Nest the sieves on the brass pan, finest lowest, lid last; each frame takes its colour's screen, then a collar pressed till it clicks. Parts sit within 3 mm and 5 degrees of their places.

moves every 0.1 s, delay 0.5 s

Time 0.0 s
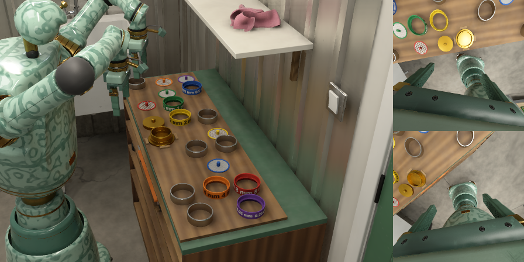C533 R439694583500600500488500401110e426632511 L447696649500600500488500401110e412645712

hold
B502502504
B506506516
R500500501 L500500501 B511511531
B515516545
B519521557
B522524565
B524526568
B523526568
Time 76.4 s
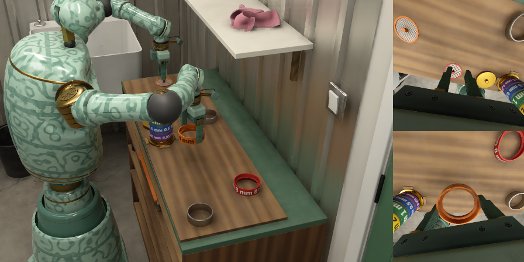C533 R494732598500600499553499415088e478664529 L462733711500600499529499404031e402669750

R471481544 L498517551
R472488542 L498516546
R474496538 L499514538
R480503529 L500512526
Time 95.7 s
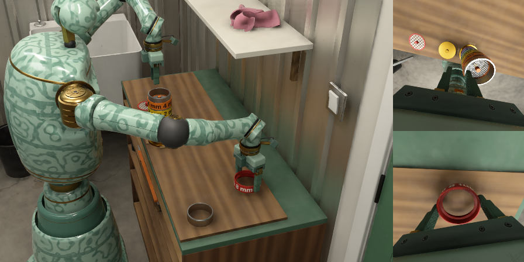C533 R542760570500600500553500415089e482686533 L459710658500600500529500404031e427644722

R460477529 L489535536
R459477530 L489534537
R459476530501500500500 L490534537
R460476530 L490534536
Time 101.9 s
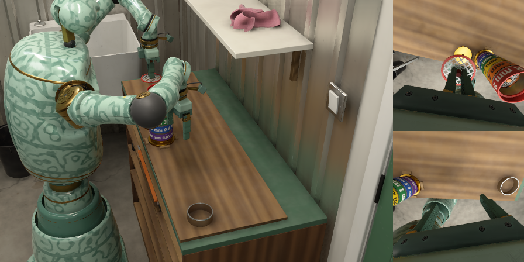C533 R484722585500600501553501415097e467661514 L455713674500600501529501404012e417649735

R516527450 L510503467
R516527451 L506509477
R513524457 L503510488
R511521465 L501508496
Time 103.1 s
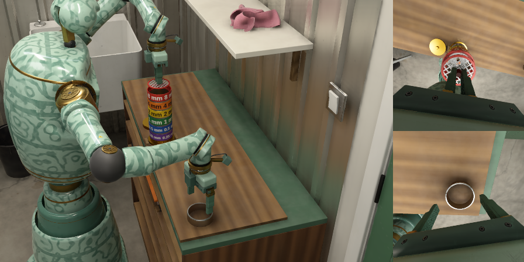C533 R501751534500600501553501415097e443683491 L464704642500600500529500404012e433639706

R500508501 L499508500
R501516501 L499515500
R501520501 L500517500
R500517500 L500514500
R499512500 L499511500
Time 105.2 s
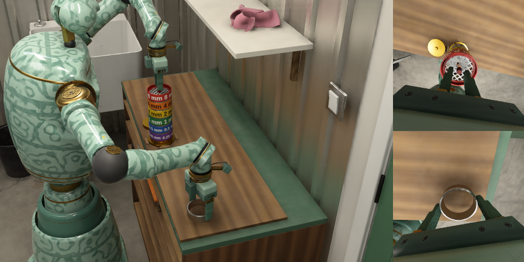C533 R502759533500600500553500415082e445684492 L464709642500600500529500404026e435641707

R483471550 L489541533501517500500
R483471550 L491547525501517500500
R483471549501500500500 L492550520501517500500
R483471550 L493550518500517500500
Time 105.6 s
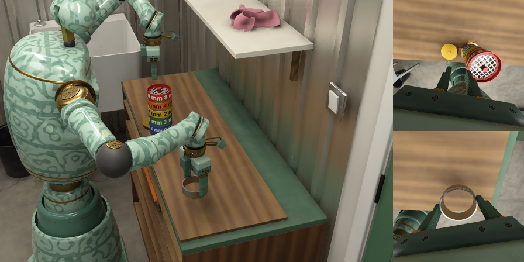C533 R497744548500600500553500415082e447681494 L458707660500600499508499400033e426643723

R482472551 L493551517500517500500
R482471551 L493549517500517500500
R482471550 L494541515501514500500
R483471550e515465545 L495532511501510500500
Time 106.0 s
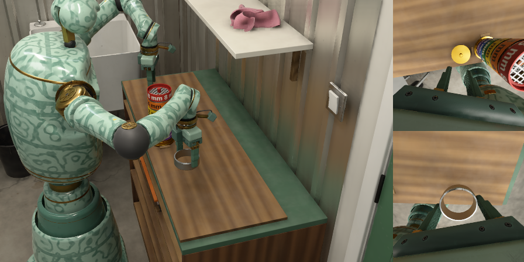C533 R490732568500600499553499415082e458673501 L454724673500600500483500401033e421658736

R483471550 L496521507500506500500
R482471550 L498512505500503499500
R482472550 L499505502
R482472550
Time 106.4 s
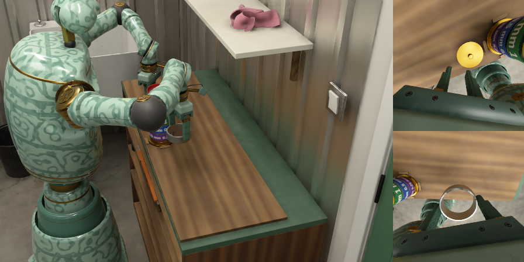C533 R483720588500600500553499415082e468661515 L452744680500600500460499408033e419675743

R482475551 L500500499500500500500
R482480553
R482488551
R484495545 L499499500
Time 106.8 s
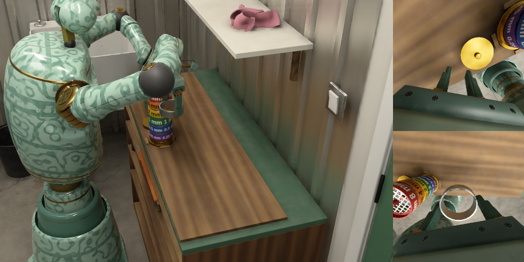C533 R477710606500600499553499415082e473647534 L451752683500600500453500412033e416682745

R488503534
R491508524
R495509513
R498507505
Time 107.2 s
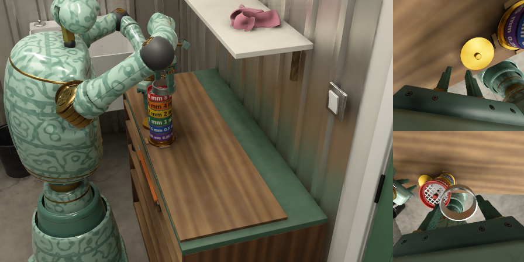C533 R469699629500600499553499415082e472637555 L451753683500600500453500412033e417683745

R499505501
hold
hold
hold
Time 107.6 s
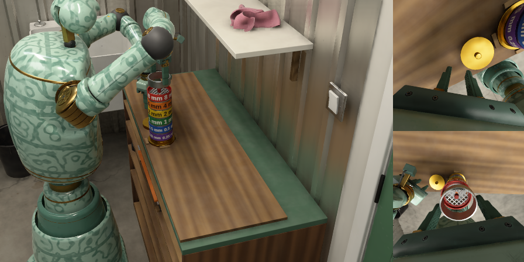C533 R464701642500600499553500415082e471636570 L450753683500600500453500412033e416683745

hold
hold
R499500499
hold
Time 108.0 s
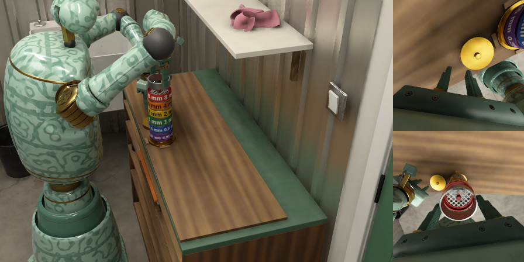C533 R464703642500600500553500415082e472637571 L450753683500600500453500412033e416683745

hold
R499499500
hold
R499500500
R499505500
R499511500
R499513500
R500511500
R500507499
R499505499500500499510
R499503500500500499507
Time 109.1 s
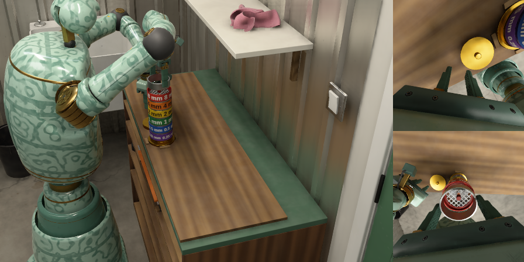C533 R464704642500600500553500415082e472637571 L450753683500600500453500412033e416683745

R500502500500500500500
R500500500
R500497499
R499489499
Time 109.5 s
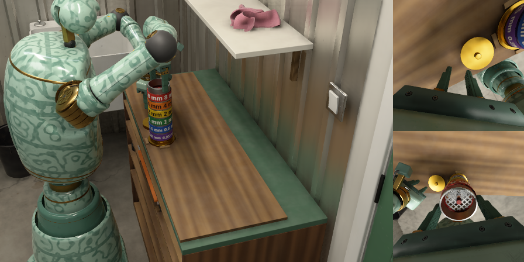C533 R464709642500600500553500415082e474639572 L450753683500600500453500412033e416683745

R499483499
R499487500
R500495500500500500482
R500501500
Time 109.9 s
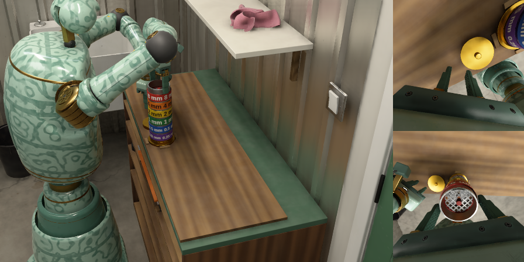C533 R464710642500600500553500415089e474640572 L450753683500600500453500412033e416683745

R500504500
R499508500
R499510500
R499510499
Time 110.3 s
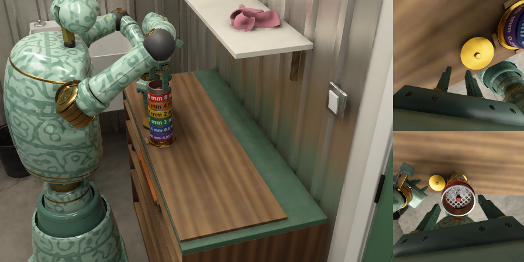C533 R463705642500600500553500415089e472637571 L450753683500600500453500412033e416683745

hold
hold
hold
R500501498 L502499495
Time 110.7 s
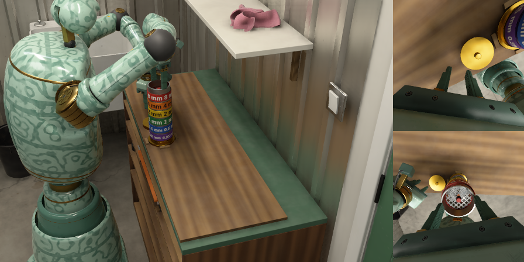C533 R464706642500600500553500415071e473638572 L450753683500600500453500412033e416683745

R501494494 L504498489
R503488481500500500500 L505497485
R505486467 L504496485
R506490458 L503496485
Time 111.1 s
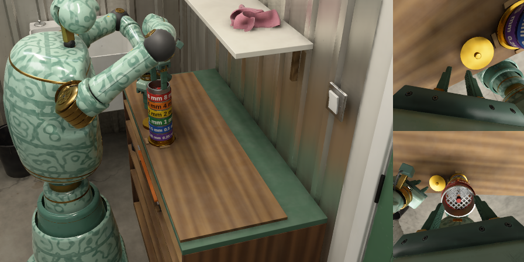C533 R464706642500600500552500415071e473638572 L450753683500600500453500412033e416683745

R507495456 L504497485
R508498456 L504499485
R508499456 L504499485
R508499455 L504501486
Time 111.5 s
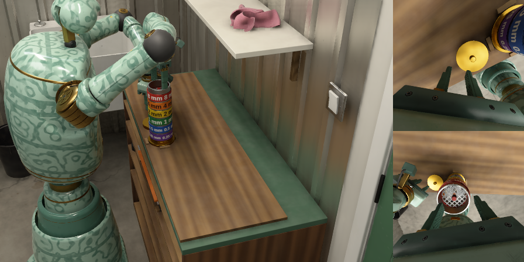C533 R465703637500600500553500415071e473637568 L452752679500600500452500412033e420682743

R507499456 L503502488
R506499461 L502503493
R505499467 L501503497
R503499477
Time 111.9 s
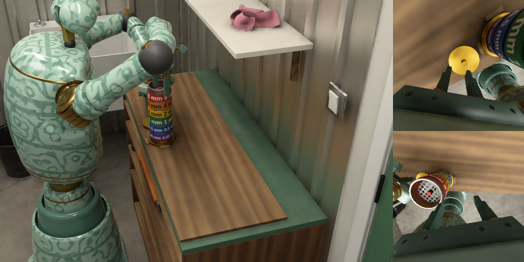C533 R468701620500600501553501415071e472637550 L453751673500600500453500412033e426681738

R502500486
R501500494
hold
hold
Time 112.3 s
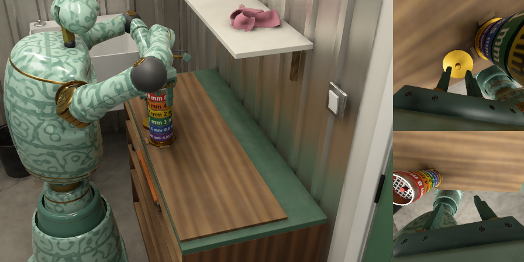C533 R471701604500600501553501415071e468641532 L455752669500600500453500412033e430681735

hold
L498507501
L498515502
L499519502
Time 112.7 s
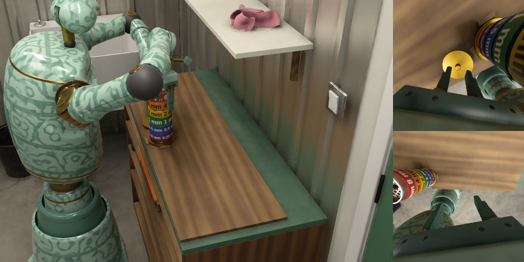C533 R472701598500600501553500415071e466644525 L455753669500600500453500412033e430682734

L499517501
L499513500
L499508500500500500467
hold
hold
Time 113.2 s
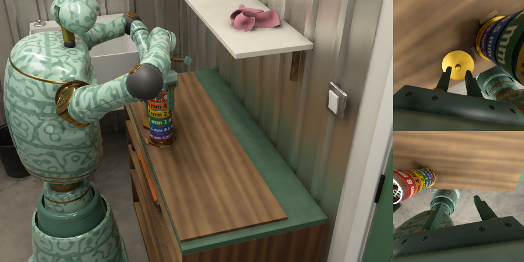C533 R472701598500600500553500415071e466644525 L455756669500600500453500412033e430684735

L500500500
L500498500
L500490500
L500479500
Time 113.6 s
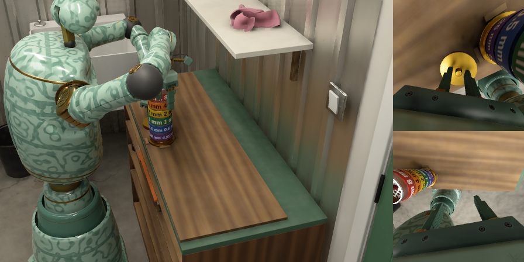C533 R472701598500600500553500415071e466644525 L455761669500600500453500412028e430688735

L499467502
L499457504
L498450507
L497446509e485467509
L497445510500500500500
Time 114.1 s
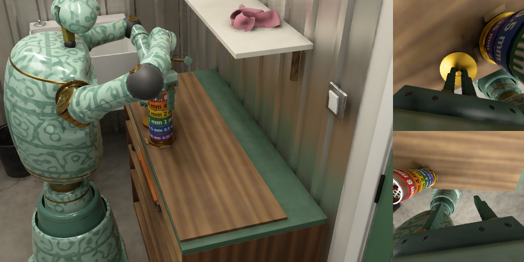C533 R472701598500600500553500415071e466644525 L455759669500600500453500412015e430687735

L497445510
L497445508
L499445505
L502445498
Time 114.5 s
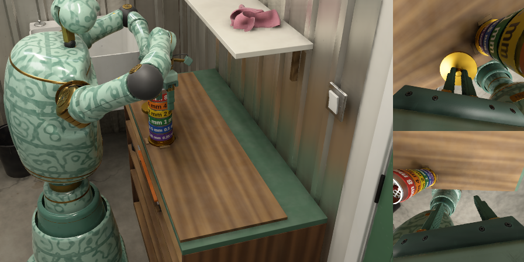C533 R472701598500600500553500415071e466644525 L454741671500600500453500412015e427675737

L506446490
L510452479
L514459469499500500500
L518471460
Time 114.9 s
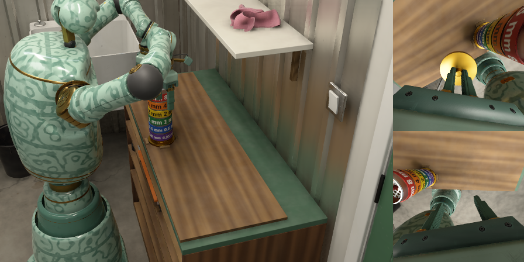C533 R472701598500600500553500415071e466644525 L453719675500600500453500412015e420662739

L521482455
L521493454
L519499458
L514505467
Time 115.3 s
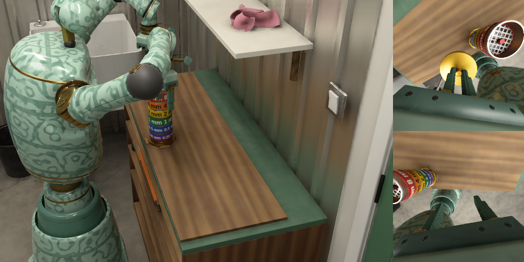C533 R472701598500600500553500415071e466644525 L456699670500600500453500412015e418648734

L509508477
L505509488
L502507495
L500504499
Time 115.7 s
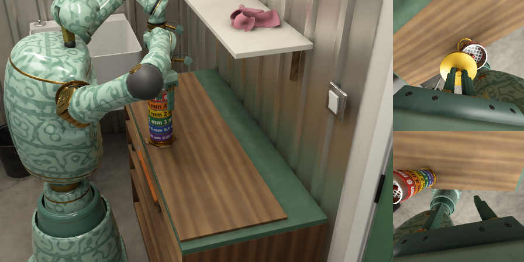C533 R472701598500600500553500415071e466644525 L464692652499600500453500412015e428641717

L499502500
hold
hold
hold
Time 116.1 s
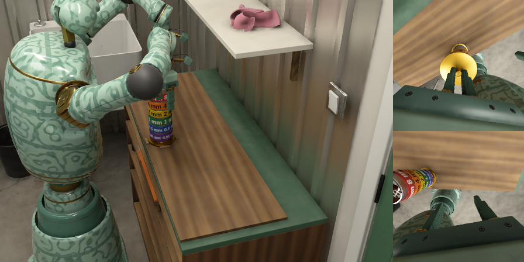C533 R472701598500600500553500415071e466644525 L468695643500600500453500412015e434641708

L492503498
L485507496
L487508497
L494507499
L499508499e505508501
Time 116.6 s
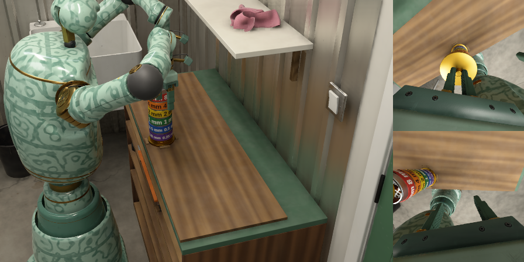C533 R472701598500600500553500415071e466644525 L468697643500600500453500412015e435642708

L500509500
L500509500
L499508500
L499505500
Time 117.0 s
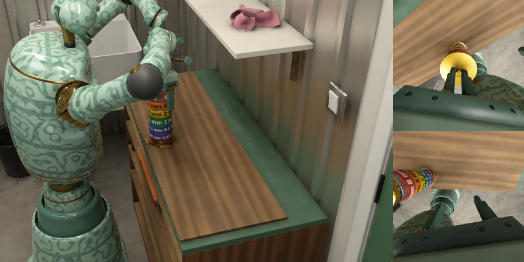C533 R472701598500600500553500415071e466644525 L464699642501600500453500412015e435642709

hold
hold
L499500500500500500515
hold
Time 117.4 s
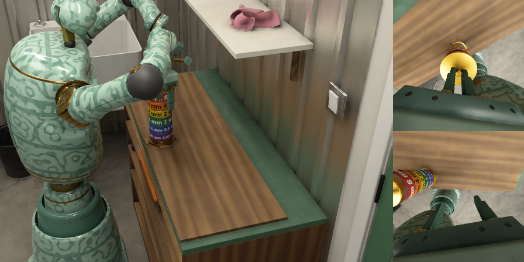C533 R472701598500600500553500415071e466644525 L464703642500600500453500412015e436645709

L499499500
L499497500
L499491501
L497484505
L490484517
L482487531500500500530
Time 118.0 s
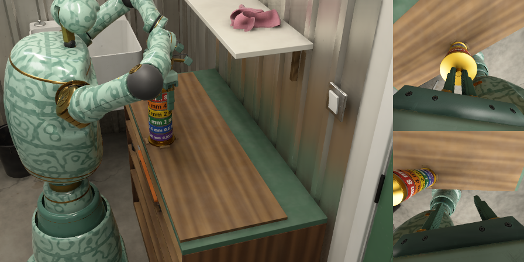C533 R472701598500600500553500415071e466644525 L464704642501600500453500412015e437646710

L477492541
L475496544
L478499539
L482500531
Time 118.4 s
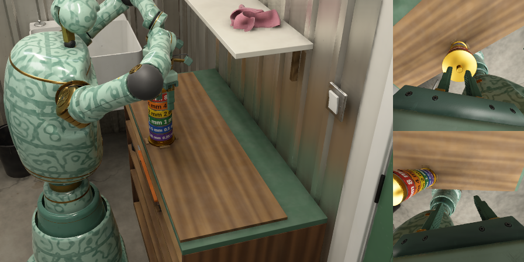C533 R472701598500600500553500415071e466644525 L463700644500600500453500412030e435644710

L488500521
L493500512
L497500505
hold
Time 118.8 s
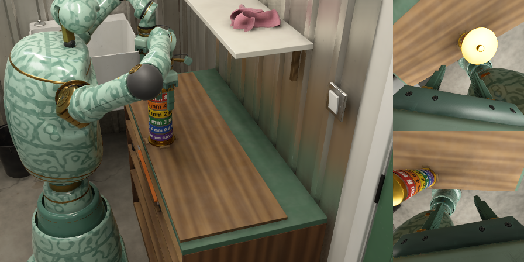C533 R472701598500600500553500415071e466644525 L455697658501600499453500412060e425643724

hold
hold
hold
hold
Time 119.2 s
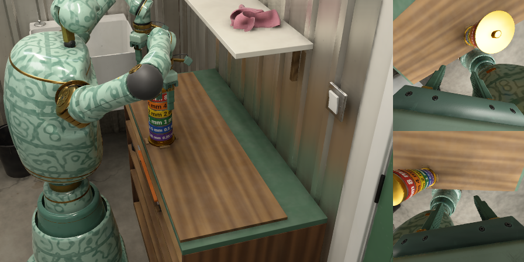C533 R472701598500600500553500415071e466644525 L450698668501600499453500412060e417645732

hold
hold
hold
hold
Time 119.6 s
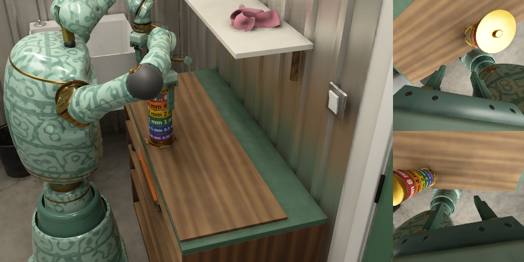C533 R472701598500600500553500415071e466644525 L450698668500600500453500412060e417645733

hold
hold
hold
hold
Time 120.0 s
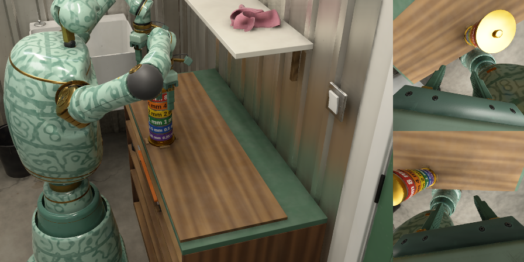C533 R472701598500600500553500415071e466644525 L450698668500600500453500412060e417645733

done
